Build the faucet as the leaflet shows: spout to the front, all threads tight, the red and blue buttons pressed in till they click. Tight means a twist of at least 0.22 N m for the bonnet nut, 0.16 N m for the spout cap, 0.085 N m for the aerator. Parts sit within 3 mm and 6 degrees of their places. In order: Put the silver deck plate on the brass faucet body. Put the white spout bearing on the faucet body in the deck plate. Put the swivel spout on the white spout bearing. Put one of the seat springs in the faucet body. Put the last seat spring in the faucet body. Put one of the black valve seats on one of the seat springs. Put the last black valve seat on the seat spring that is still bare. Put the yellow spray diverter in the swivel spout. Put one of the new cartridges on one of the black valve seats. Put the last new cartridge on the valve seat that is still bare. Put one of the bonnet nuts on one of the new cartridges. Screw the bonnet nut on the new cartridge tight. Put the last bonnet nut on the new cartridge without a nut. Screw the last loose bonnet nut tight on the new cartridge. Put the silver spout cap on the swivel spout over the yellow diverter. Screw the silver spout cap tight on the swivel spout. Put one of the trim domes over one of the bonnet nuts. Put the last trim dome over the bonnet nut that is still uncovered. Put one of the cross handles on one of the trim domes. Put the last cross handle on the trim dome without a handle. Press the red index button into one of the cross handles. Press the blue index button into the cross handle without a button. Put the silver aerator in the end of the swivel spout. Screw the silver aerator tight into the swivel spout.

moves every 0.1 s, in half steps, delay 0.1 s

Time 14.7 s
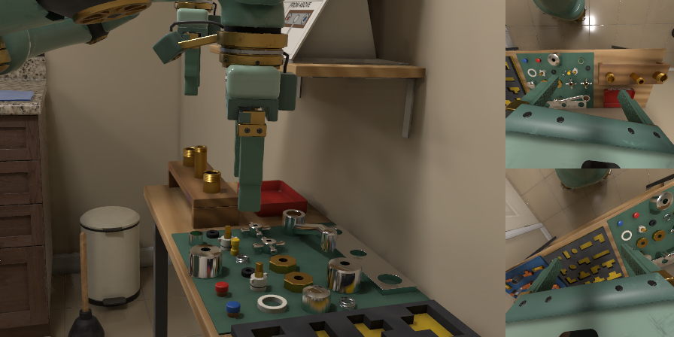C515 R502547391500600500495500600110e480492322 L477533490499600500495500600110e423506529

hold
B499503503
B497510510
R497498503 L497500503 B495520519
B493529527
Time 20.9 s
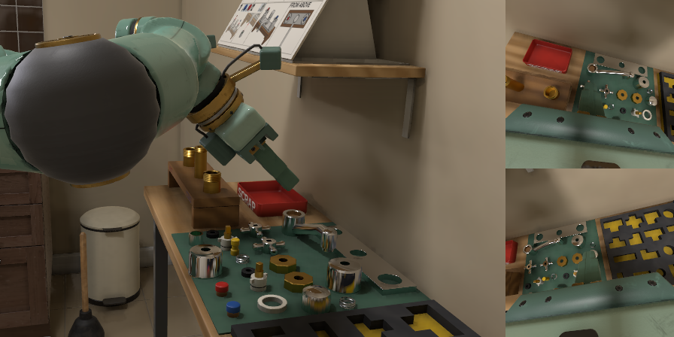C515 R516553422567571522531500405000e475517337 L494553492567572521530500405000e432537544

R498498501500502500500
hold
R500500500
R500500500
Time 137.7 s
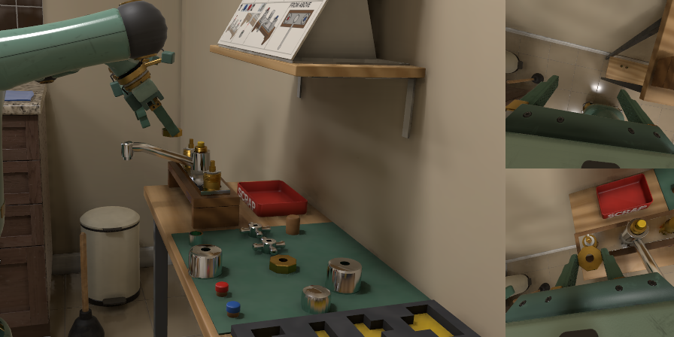C515 R462566560555582517529500404042e456509484 L434572618532594509528499404110e358541652

R534504509
R545504510501498502500
R538504508
R524502505500500500500
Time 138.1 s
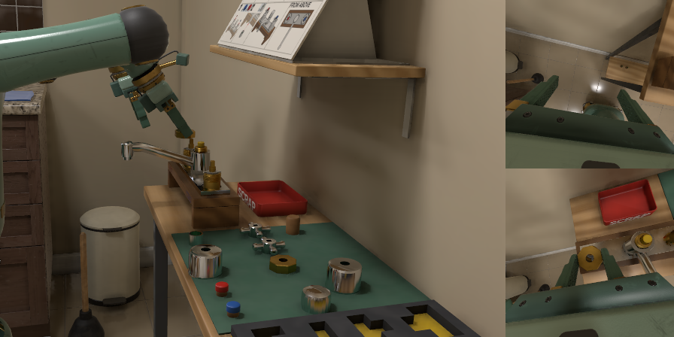C515 R470567562554582517529500404042e456511483 L434572618532594509528499404110e358541652

R511506503
R501510502
hold
hold
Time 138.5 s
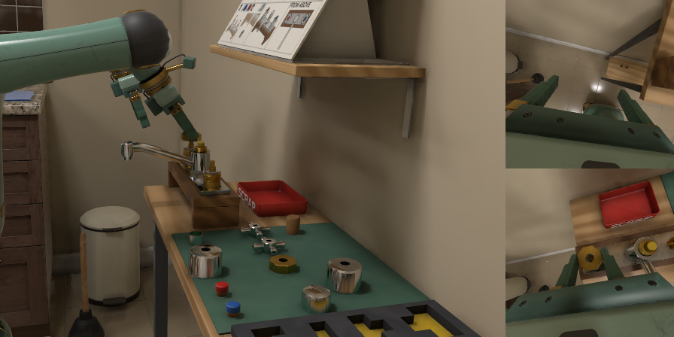C515 R472568563554582517529500404042e457513484 L434572618533594509528499404110e358541652

hold
R499502498
R499506498
R500508500
R500508500
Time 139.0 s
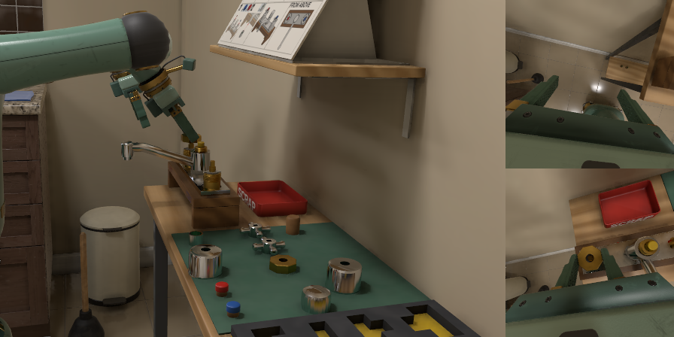C515 R472569562554582517529500404042e457513483 L434572618533594509528499404110e358541652

R500508500
R498510499
R498510499
R498510499
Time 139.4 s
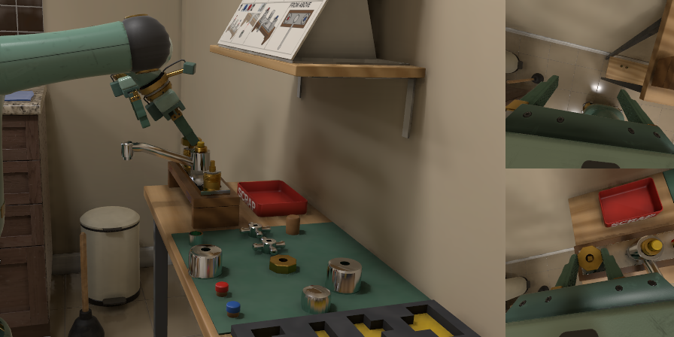C515 R473571563555582517529500404042e457515484 L434572618532594509528499404110e358541652

R500510500
R500508500
R500504500
R500502500
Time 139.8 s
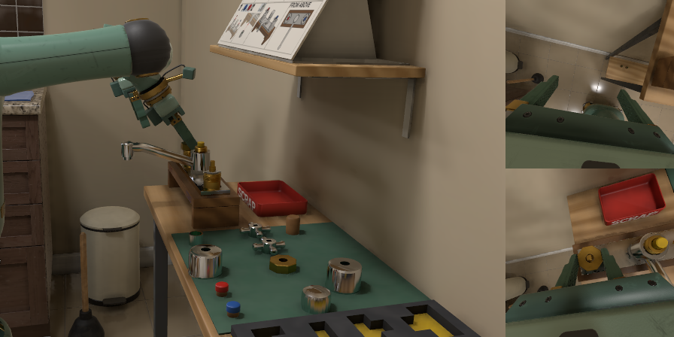C515 R472574563555582517529500404042e457516484 L434572618533594509528499404110e358541652

hold
R500500500
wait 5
R500500500500504500500
R499500498500528500500e486484531
R501500498500558500500
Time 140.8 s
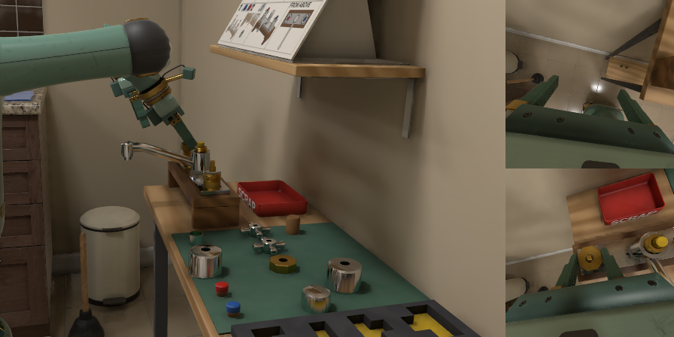C515 R472574563555582514525500403042e457516484 L434572617532594509528499404110e358541652

R501502496500584500500
R501502496500600500500
R499502496500592500500
R498504499500570500514
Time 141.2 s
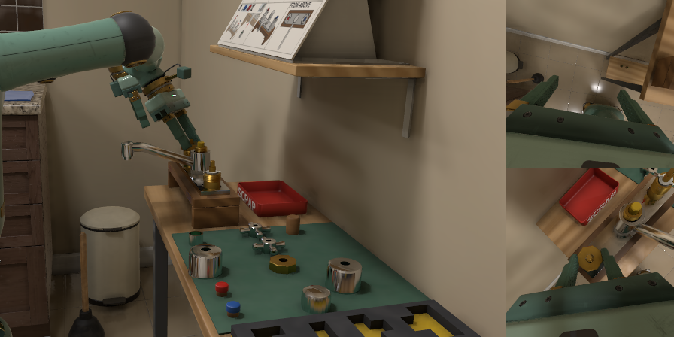C515 R472574562552582477461500408042e448513501 L434572618533594509528499404110e358541652

R499512498500536500500
R503520497502504501500
R504512499502478501500
R502502499503458503500
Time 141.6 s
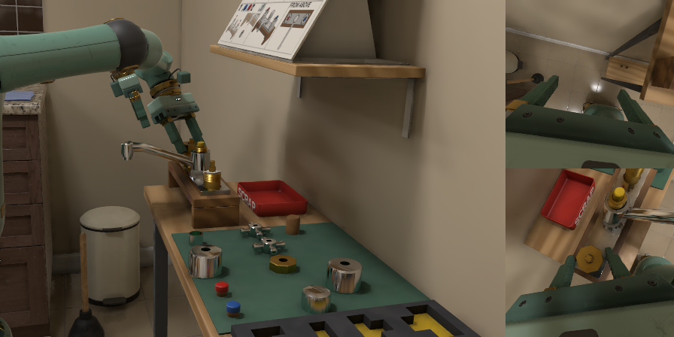C515 R473576561546582467441500419056e443517509 L434572618532594509528499404110e358541652

R501500502502432508500
R501500504503408512500
R499498504501398512500
R497498505500396513500
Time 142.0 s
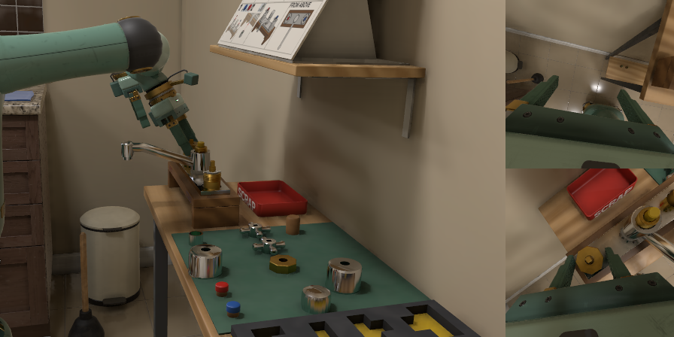C515 R473577562551586498497499400056e452515496 L434572618533594509528499404110e358541652

R497500505498396513500
R497500503495396512500
R496500501493398510500
R496498501492400509500
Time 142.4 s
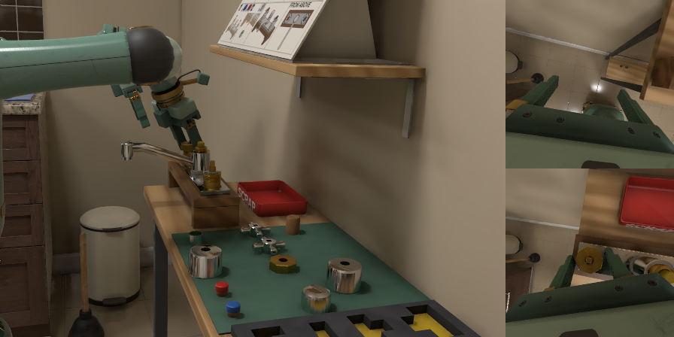C515 R472577563531591529570499428056e459519477 L434572618533594509528499404110e358541652

R496498501492408507500
R498498501493420504460
R498498501495446504460
R500500500498478501460
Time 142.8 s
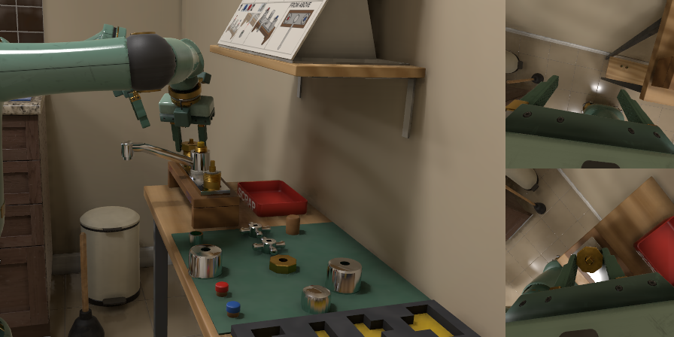C515 R471577563507593535598500480045e461521472 L434572618533594509528499404110e358541652

R500500500498514501490
R502500499498548501490
R504500499500582500490
R504500499500606500500
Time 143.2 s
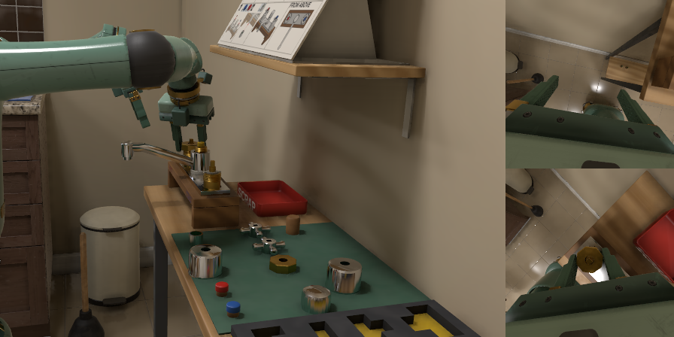C515 R472577563512594532594500466045e460520474 L434572618533594509528499404110e358541652

R503502497500614500500
R503502497500616500500
R501502498500616500500
R501502496500618500500
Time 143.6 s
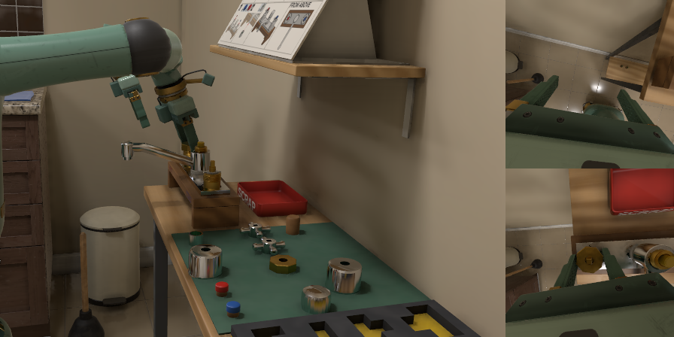C515 R472577563532594511534500406045e457516483 L434572618533594509528499404110e358541652

R501502496501618502500
R499502496500614500500
R499502496500604500500
R498502499500590500500
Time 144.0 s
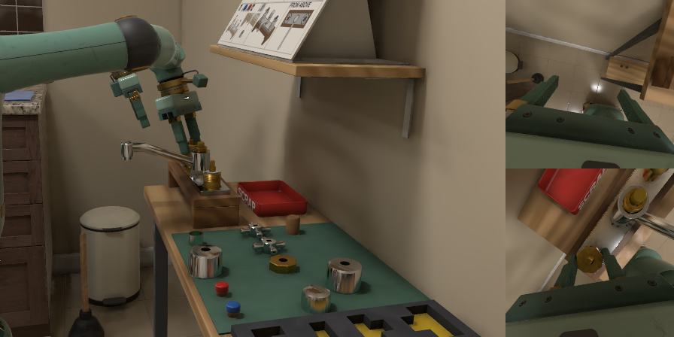C515 R472577562530594482449500414045e450515498 L434572618532594509528499404110e358541652

R498502499500560500500
R498502501501530502500
R498502501501512502500
hold
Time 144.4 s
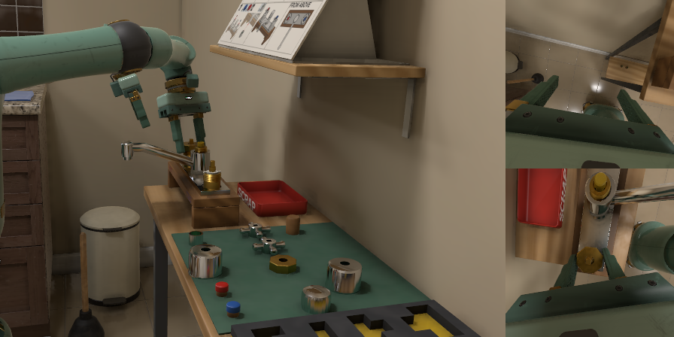C515 R472577561521594473420500440045e446517506 L434572617533594509528499404110e358541652

hold
R498504501501496502514
R498504501501490502511
R499504502501474502500
R501498502500454500500
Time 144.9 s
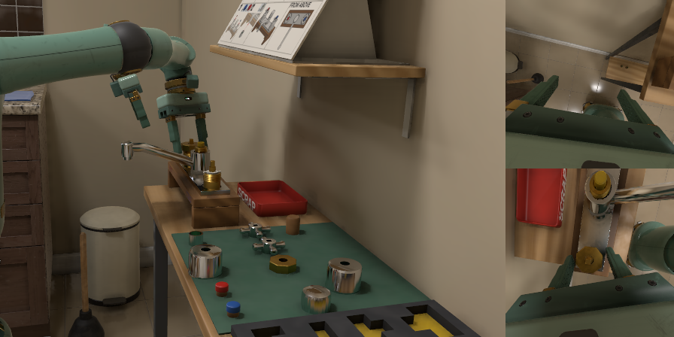C515 R472577561521594473421500439059e446518506 L434572618533594509528499404110e358541652

R502498499502424499500
R501498502502396499500
R501498502500384500500e536498431
R499498502500384500500
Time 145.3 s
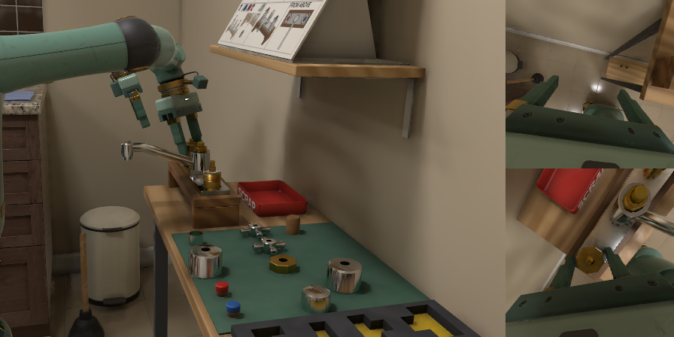C515 R472578562532594489467500406056e451515497 L434572618533594509528499404110e358541652

R499500504502384501500
R499500504501384502500
R497498503500384500500
R496498501502386499500
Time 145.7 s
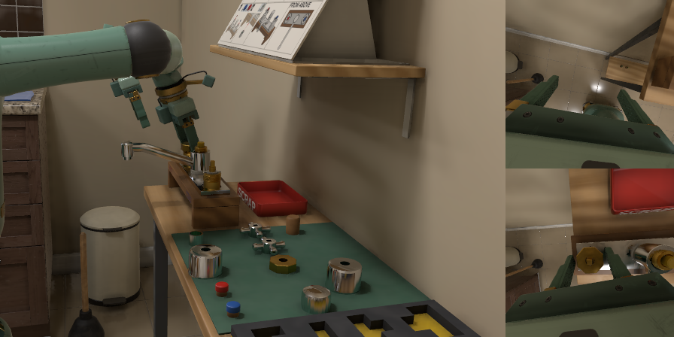C515 R472578563530594515544500410056e458517482 L434572618533594509528499404110e358541652

R496500501502396501500
R498500501501412502460
R498500501500442500460
R498498501502474499460
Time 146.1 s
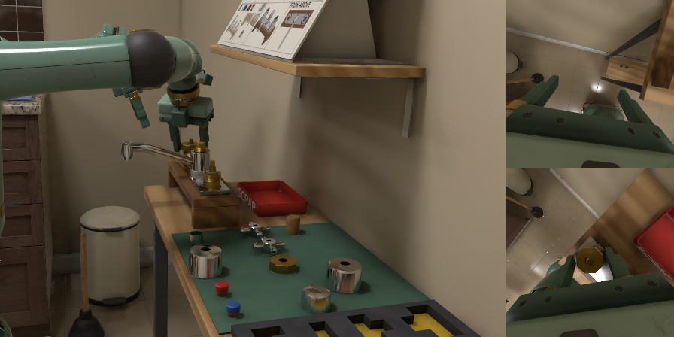C515 R471578563507594533598500479045e460520474 L434572617533594509528499404110e358541652

R500498500500512500490
R500498500500546500490
R502500499500580500490
R501500498500606500500
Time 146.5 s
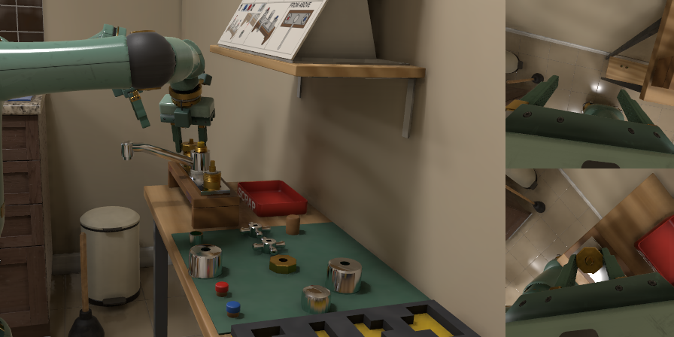C515 R471578563509594533597500474045e460520474 L434572618533594509528499404110e358541652

R501500498500616500500
R501500498498618501500
R501500496499618502500
R499500496500618500500
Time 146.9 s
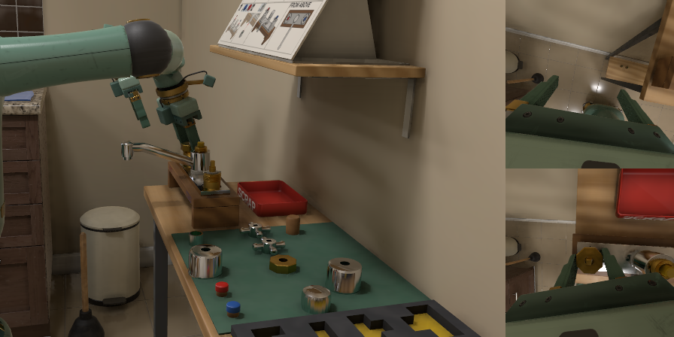C515 R472578563530594515545500411045e457516483 L434572618532594509528499404110e358541652

R499500496500618500500
R497500497500616500500
R495500497500606500500
R496500499500590500515
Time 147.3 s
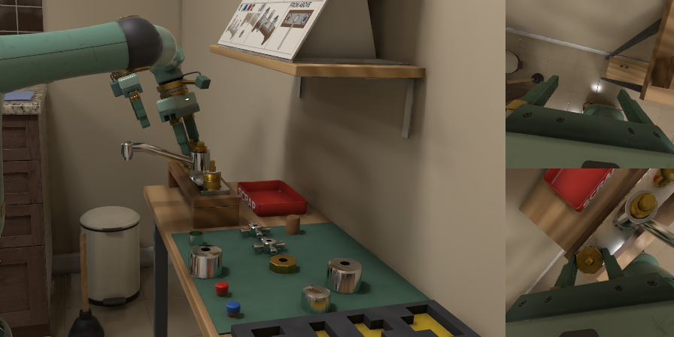C515 R472578562531594486458500409045e451515498 L434572618532594509528499404110e358541652

R496500499498558501511
hold
R500500500500488500500
R500498500502458499500
